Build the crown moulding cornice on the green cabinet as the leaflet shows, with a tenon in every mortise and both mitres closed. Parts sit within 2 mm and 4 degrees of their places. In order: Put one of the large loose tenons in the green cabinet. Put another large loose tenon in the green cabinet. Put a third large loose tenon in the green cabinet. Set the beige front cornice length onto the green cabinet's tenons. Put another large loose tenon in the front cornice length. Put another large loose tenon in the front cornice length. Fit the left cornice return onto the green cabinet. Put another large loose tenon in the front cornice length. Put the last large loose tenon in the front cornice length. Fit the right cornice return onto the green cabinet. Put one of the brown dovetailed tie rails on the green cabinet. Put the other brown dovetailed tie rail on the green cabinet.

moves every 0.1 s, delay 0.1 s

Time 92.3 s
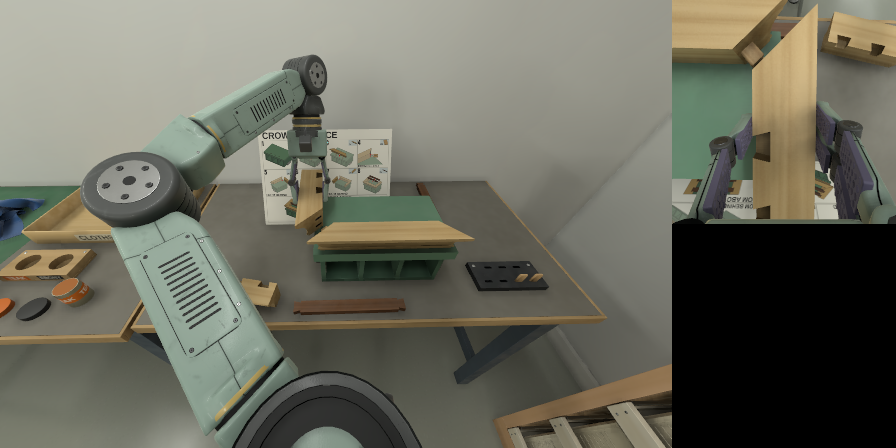C543 R491586368501595468400499497057e446547310

R501503499
hold
hold
hold
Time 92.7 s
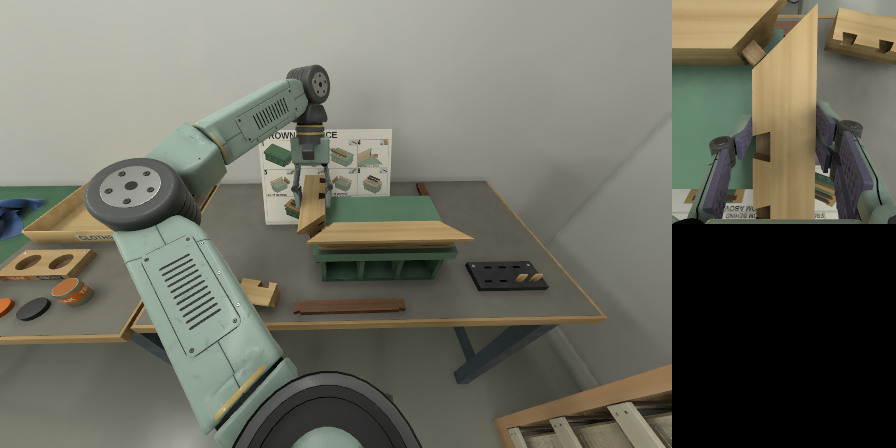C543 R492588367501595468400500497057e446547310

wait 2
R500501500
R501502499
R502504498
R502504497
R502503497
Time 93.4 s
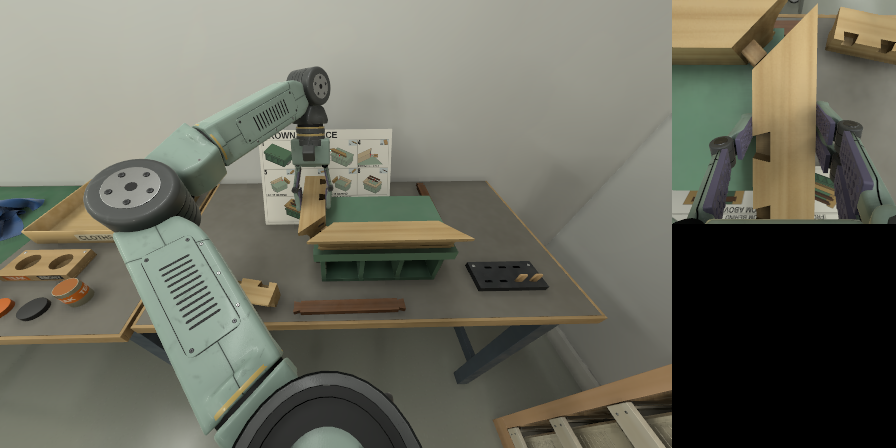C543 R492589367501595468400500497057e446548310

R503500497
R503500497
R503500497
R503500497
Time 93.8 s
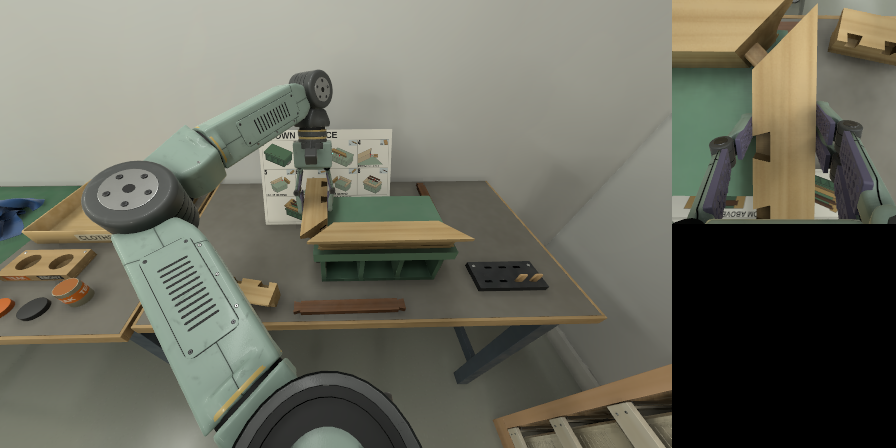C543 R493590366501595468400500497057e445548310

R503500498
R503500498
R503500497
R504500496
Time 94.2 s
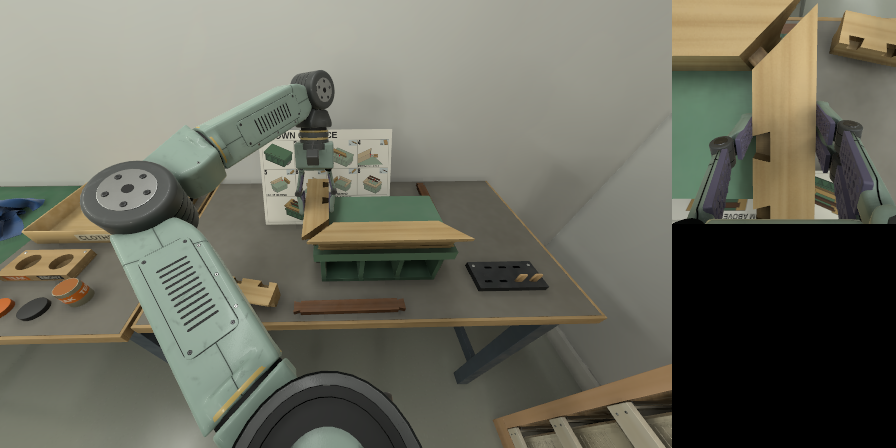C543 R494590365501595468400500497057e445548310

R504500496
R504500496
R504500496
R504500496
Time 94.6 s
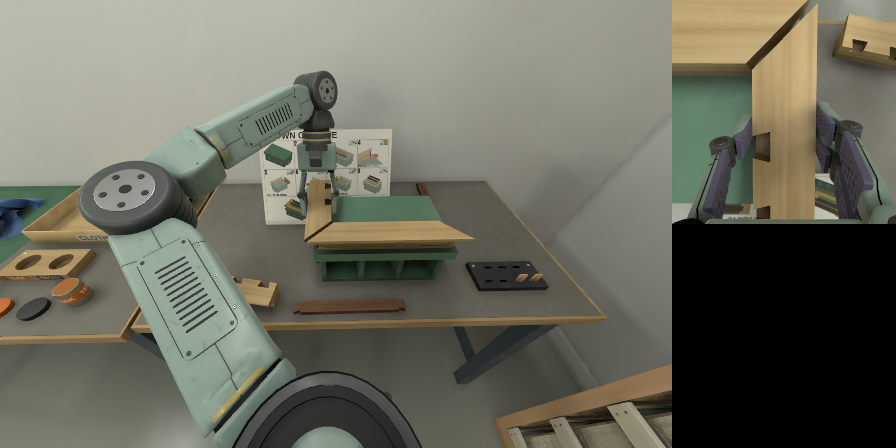C543 R496590363501595468400500497057e445548309

R503500495
R502500496
hold
R500500500
